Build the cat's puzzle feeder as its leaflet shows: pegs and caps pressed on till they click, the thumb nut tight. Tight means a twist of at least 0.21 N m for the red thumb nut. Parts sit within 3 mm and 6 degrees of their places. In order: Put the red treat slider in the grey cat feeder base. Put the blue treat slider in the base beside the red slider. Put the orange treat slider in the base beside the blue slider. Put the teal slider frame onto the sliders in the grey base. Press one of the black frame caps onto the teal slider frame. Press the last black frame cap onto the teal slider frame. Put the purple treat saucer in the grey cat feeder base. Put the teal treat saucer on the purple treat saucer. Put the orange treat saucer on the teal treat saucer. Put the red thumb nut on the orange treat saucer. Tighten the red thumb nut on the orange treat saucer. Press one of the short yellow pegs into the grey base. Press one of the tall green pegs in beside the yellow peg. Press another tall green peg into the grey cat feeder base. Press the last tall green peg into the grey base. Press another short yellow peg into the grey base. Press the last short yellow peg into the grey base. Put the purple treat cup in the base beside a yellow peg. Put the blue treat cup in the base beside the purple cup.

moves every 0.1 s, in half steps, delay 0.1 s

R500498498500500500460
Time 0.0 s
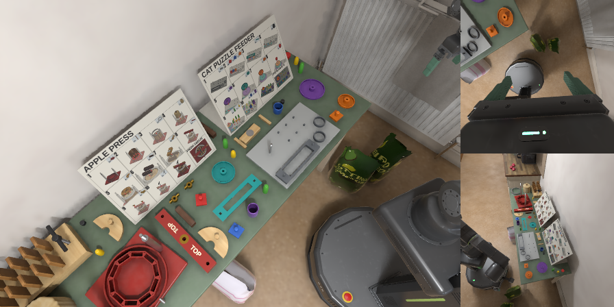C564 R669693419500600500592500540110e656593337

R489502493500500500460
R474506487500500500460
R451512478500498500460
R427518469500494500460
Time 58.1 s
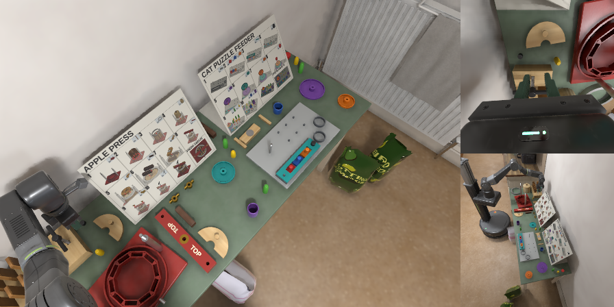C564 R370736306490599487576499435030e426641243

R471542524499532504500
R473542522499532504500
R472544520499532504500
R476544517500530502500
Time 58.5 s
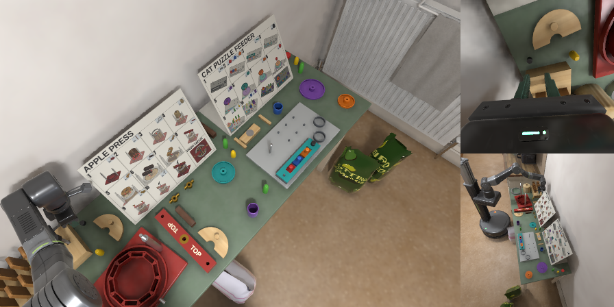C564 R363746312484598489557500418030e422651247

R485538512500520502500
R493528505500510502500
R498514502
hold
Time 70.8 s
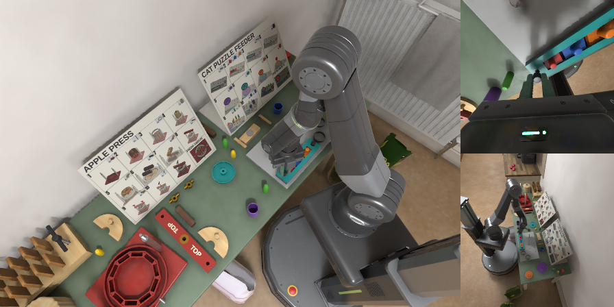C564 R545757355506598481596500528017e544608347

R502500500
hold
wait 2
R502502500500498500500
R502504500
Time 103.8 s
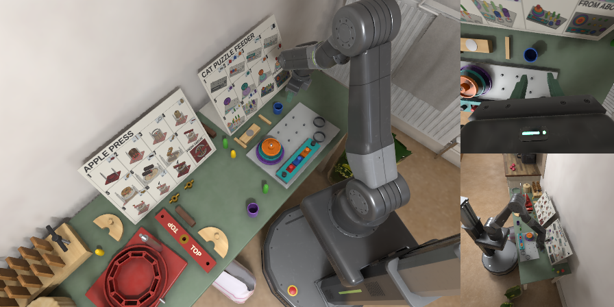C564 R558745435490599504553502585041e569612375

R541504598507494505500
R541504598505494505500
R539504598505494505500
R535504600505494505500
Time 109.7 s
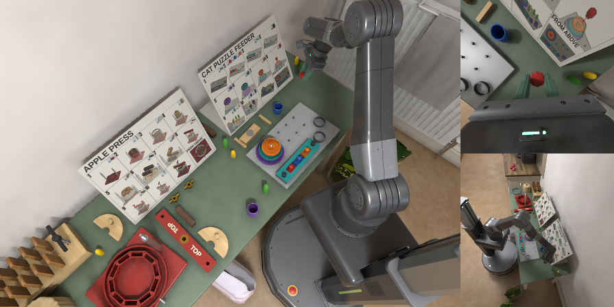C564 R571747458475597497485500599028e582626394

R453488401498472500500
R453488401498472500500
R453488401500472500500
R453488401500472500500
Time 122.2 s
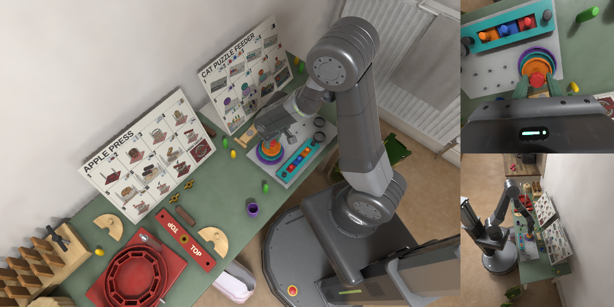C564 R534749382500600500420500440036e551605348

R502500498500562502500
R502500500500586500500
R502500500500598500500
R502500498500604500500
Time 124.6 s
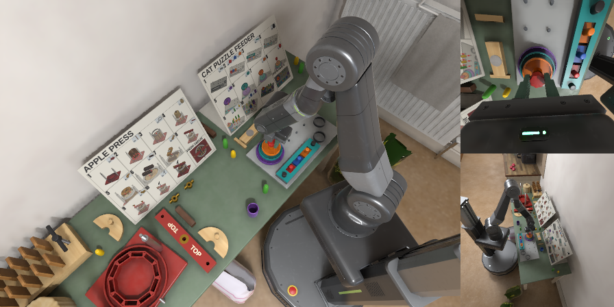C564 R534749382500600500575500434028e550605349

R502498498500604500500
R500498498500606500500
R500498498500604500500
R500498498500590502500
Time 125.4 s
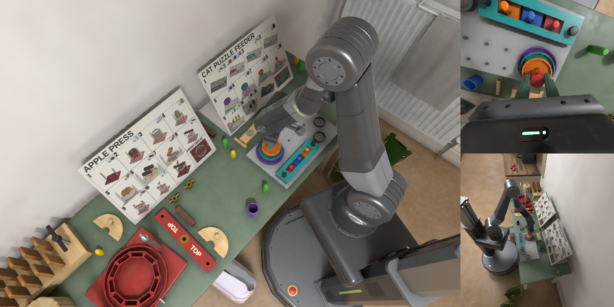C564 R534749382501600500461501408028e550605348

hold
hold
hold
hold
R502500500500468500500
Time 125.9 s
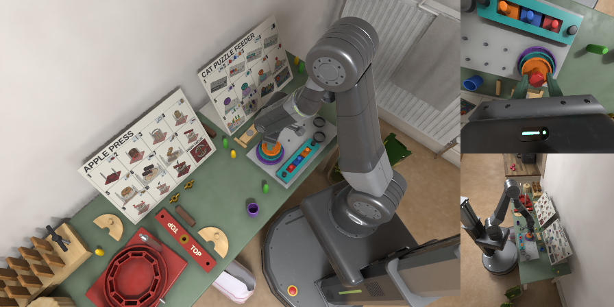C564 R534749382500600500461500408037e550605348

R502500500500436500500
R502498500500414500500
R502498500500402500500
R502500500500396500500
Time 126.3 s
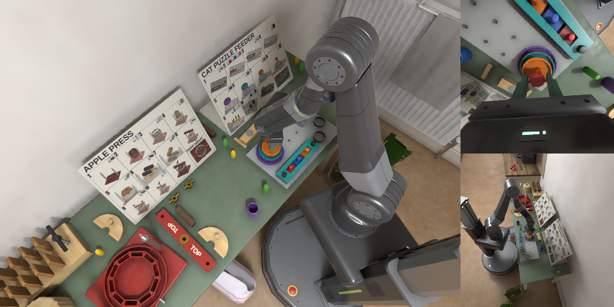C564 R534749382500600500512500401037e550605348

R502500500500396500500
R502498498500396500500
R502498498500396500500
R502500500500396500500
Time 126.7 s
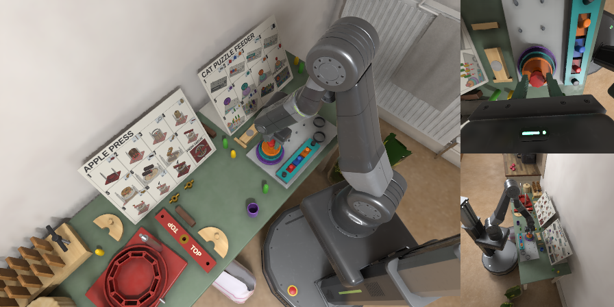C564 R534749382500600501579500439037e550605348

R502500500500396500500
R500498500500394500500
R500498500500394500500
R502498500500396500500
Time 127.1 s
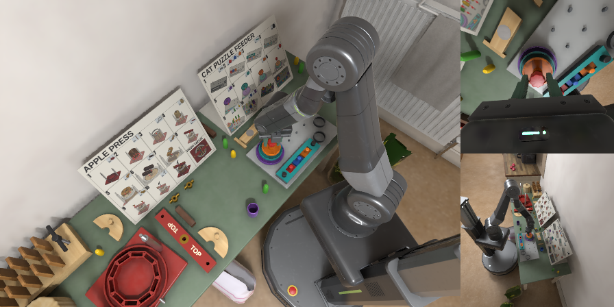C564 R534749382500600500599500515037e550605349

R502500498500396500500
R502500498500396500500
R502500500500396500500
R502498500500396500500
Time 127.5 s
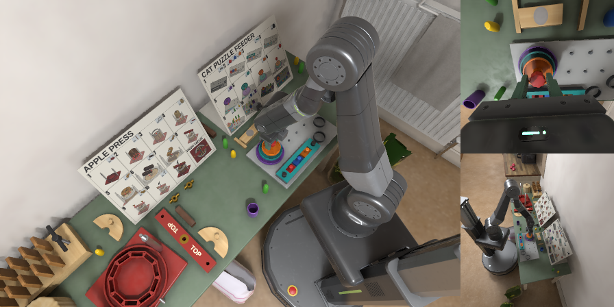C564 R534749382499600500558500581037e550605349

R502498500502396500500
R500498500502396500500
R500500498500396500500
R502500500500394500500
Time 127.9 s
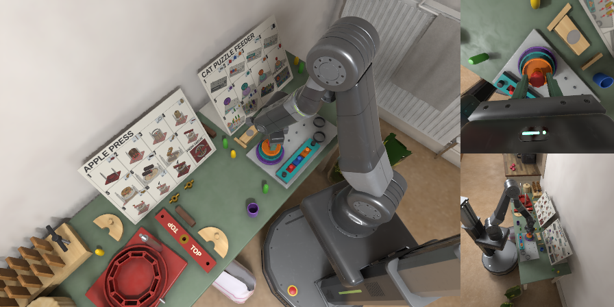C564 R534749382500600500482500598037e551605349

R502498500500394500500
R502498500500396500500
R502500500502396500500
R502500500502396500500
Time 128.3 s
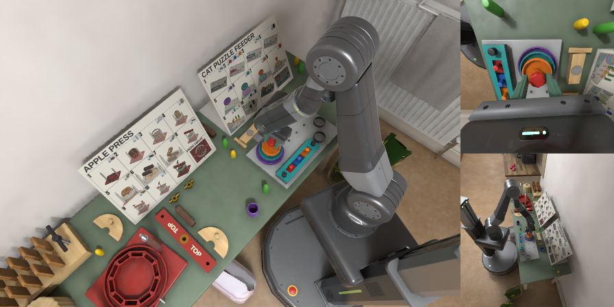C564 R534749382500600500417500555037e551605349

R502498498500396500500
R502498498500396500500
R500500500500398500500
R500500500500408500500
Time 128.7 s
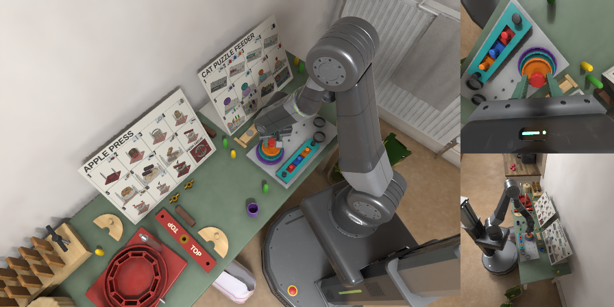C564 R534749382500600500402500479037e550605348

R502498500500426500463
R502500498500458500500
R502500500500492500500
R502500500500530500500
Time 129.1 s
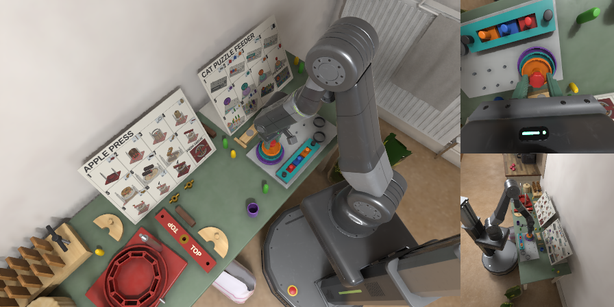C564 R534749382500600500421500439037e550605349

R502500500500560502500
R502500498500584502500
R502500498500598500500
R502500498500604500500
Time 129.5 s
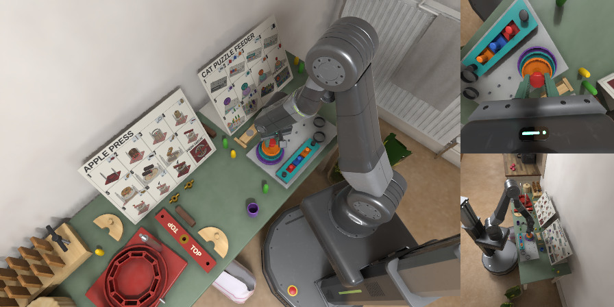C564 R534749382500600500401500485028e550605349

R502500498500606502500
R502500498498604500500
R502500498500604500500
R502500498500604502500
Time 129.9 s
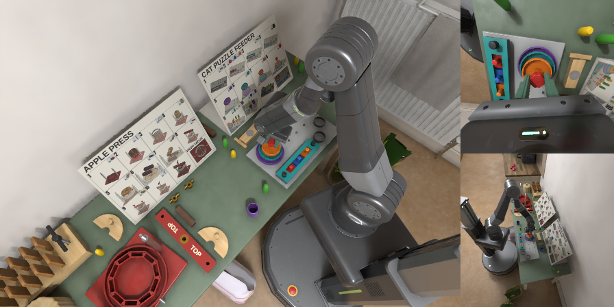C564 R534749382500600500420500560028e550605349

R502500498500604502500
R502500498500604500500
R502500498500604500500
R502498498500604500500
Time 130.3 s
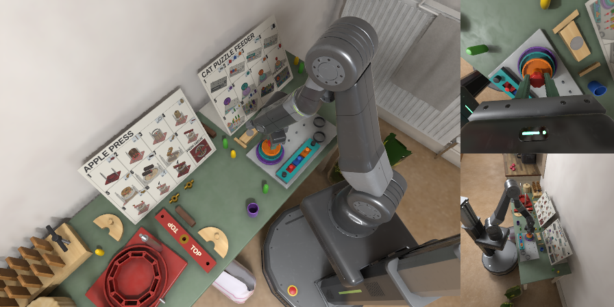C564 R534749382500600500487500599028e550605349

R502498498500606500500
R502498498500606500500
R502498498500604500500
R502498498500604500500
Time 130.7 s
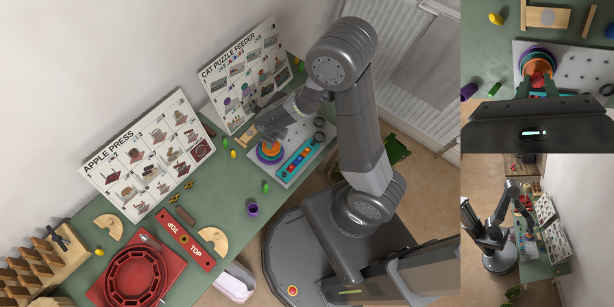C564 R534749382500600500563500578028e550605349

R502498498500604500500
R502498498500604500500
R502498498500604500500
R502498498500604500500
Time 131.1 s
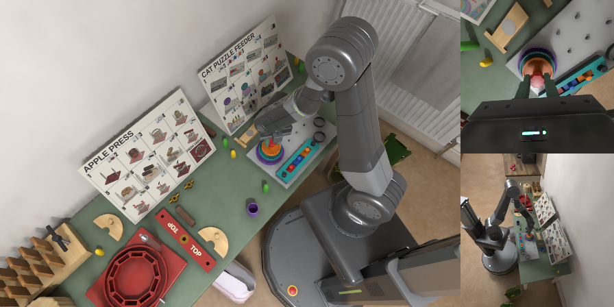C564 R534749382500600500600500510028e550605349

R502498498500604500500
R502498498500604500500
R502498498500604500500
R502498498500606500500
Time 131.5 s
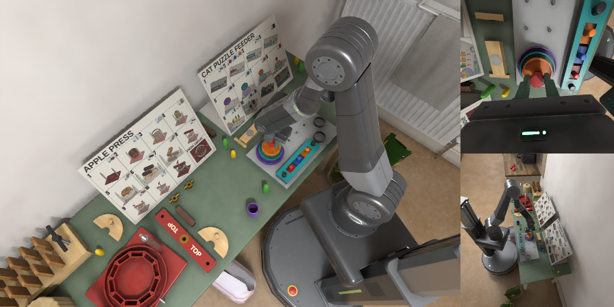C564 R534749382500600500576500436028e550605349

R502498498500606500500
R502498498500604500500
R502498498500602500500
R502498498500590500500
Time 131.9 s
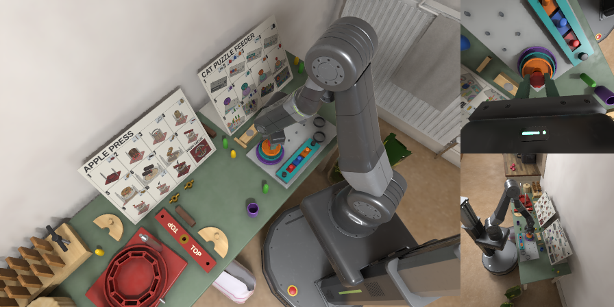C564 R534749382500600500507500400028e550605349

R502498498500574500515
R502498498500544500509
hold
hold
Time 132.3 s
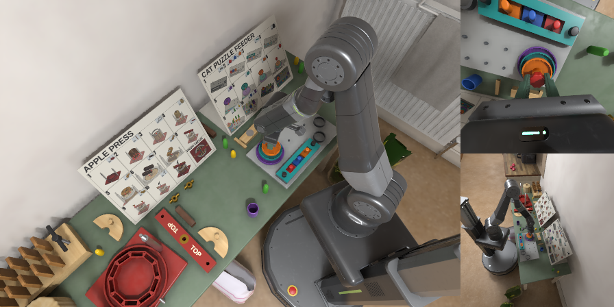C564 R534749382500600500463500407028e550605349

hold
hold
R500498500
hold
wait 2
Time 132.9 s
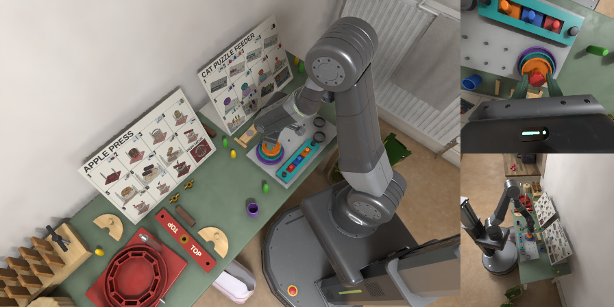C564 R534749382500600500463500407037e550605349

R502500500500470502500
R502500500500436502500
R502498500500414500500
R502498498500402500500
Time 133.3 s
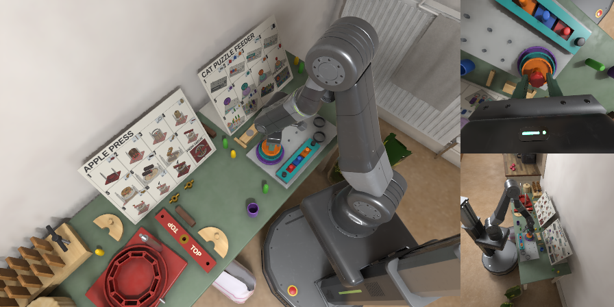C564 R534749382500600500494500400037e550605349

R502500498500398500500
R502500500500396500500
R500498500500396500500
R500498500500396500500
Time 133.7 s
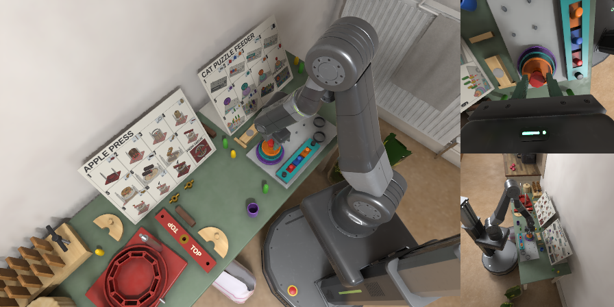C564 R534749382500600500567500425037e550605349

R502498500500396500500
R502500500500396500500
R502500498500396500500
R502500498500396500500
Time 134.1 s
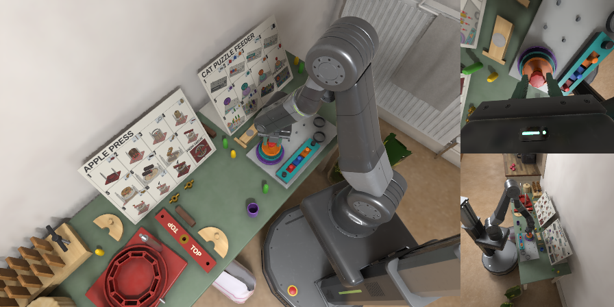C564 R534749382500600500600500496037e550605349

R502498500500396500500
R502498500500396500500
R502498500500396500500
R502500500500396500500
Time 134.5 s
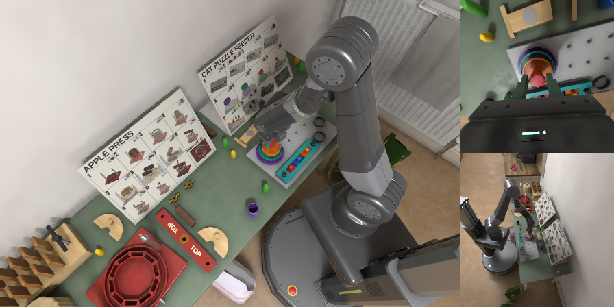C564 R534749382500600500573500569037e550605349

R500500500502396500500
R500500500502396500500
R502498498500396500500
R502498498500396500500
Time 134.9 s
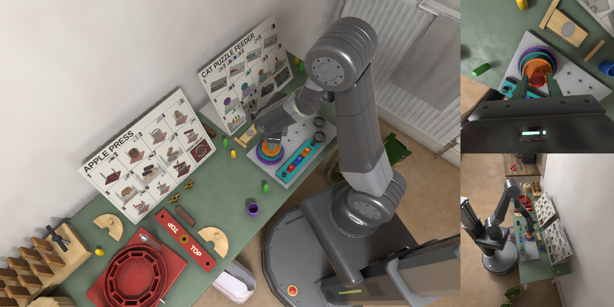C564 R534749382500600500501500600037e550605349

R502498500500396500500
R502500500500396500500
R502500500500396500500
R502498500500396500500
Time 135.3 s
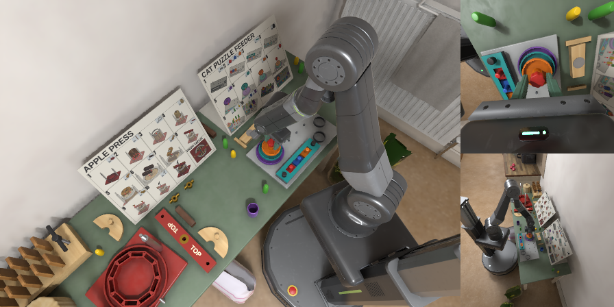C564 R534749382500600500429500571037e550605349

R502498500500396500500
R500500500500396500500
R500500498500396500500
R502498498500398500500
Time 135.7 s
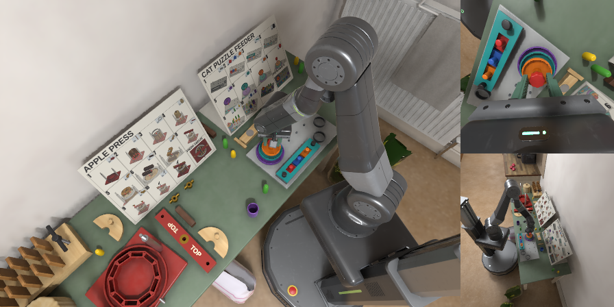C564 R534749382500600500400500498037e550605349

R502498500500410500500
R502500500500426502463
R502500500500458502500
R502500500500492500500
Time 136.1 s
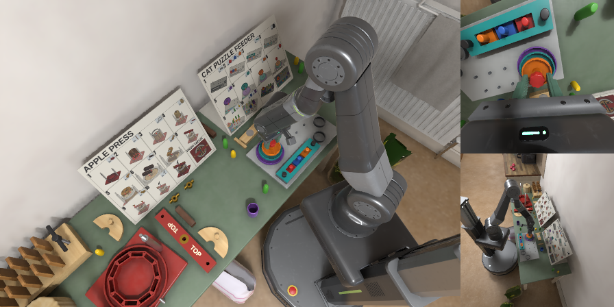C564 R534749382500600500420500440037e550605349

R502500500500528500500
R502500498500560500500
R502500498500586500500
R502500498500600500500
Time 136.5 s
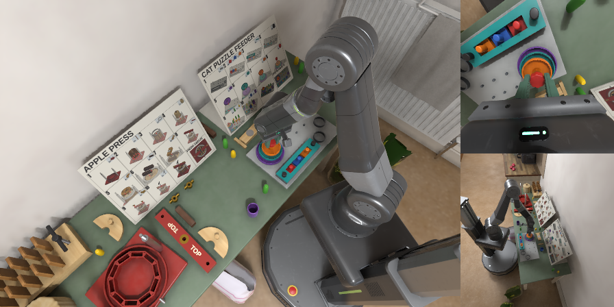C564 R534749382500600500406500467028e550605349

R502500498500602500500
R502500500500604500500
R502500500500604500500
R502500498500604500500
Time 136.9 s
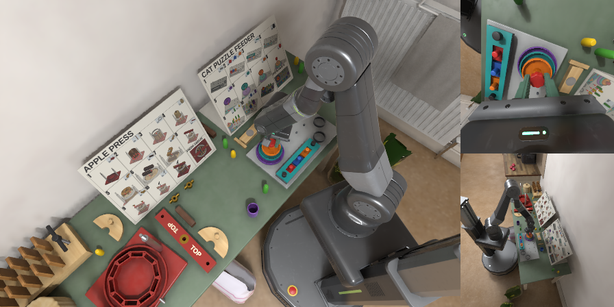C564 R534749382500600500410500544028e550605349

R502500498500604500500
R502500498500604500500
R502500498500604500500
R502500498500604500500
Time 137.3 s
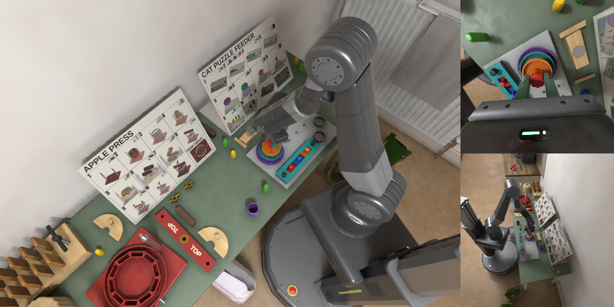C564 R534749382500600500468500595028e550605349

R502500498500606502500
R502500498500606502500
R502500498500604500500
R502500498500604500500
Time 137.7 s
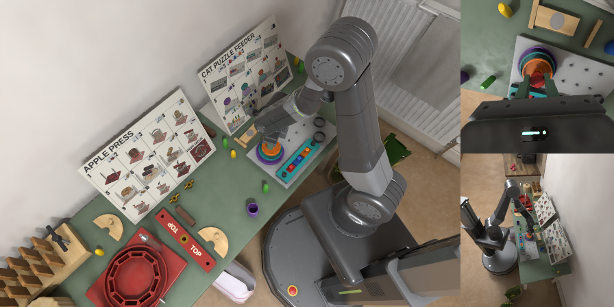C564 R534749382500600500546500589028e550605349

R502500498500604500500
R502500498500604500500
R502498498500604500500
R502498498500604500500
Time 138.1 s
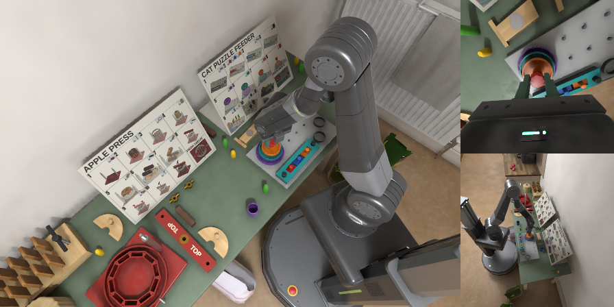C564 R534749382500600500596500529028e550606349

R502498498500604502500
R502498498500604502500
R502498498500604502500
R502498498500604502500
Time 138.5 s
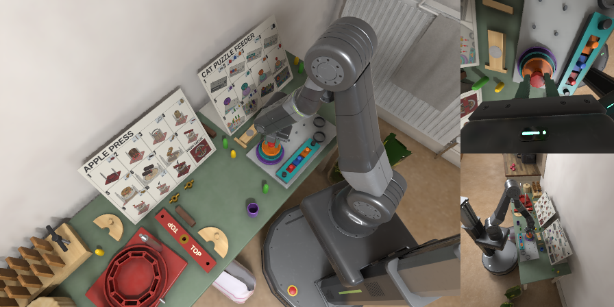C564 R534749382500600500587500451028e550606349

R502498498500604502500
R502498498500604502500
R502498498500606502500
R500498498500604502500
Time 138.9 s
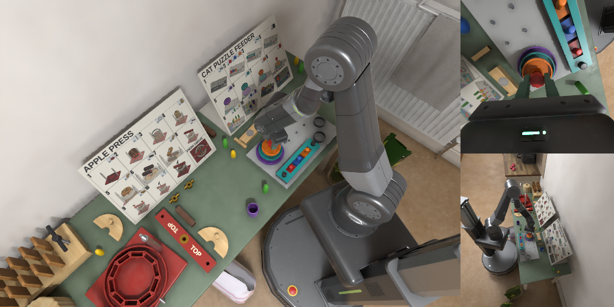C564 R534749382500600500526500403028e550606349

R500498498500590500500
R500498498500574500514
R502498498500544500509
hold
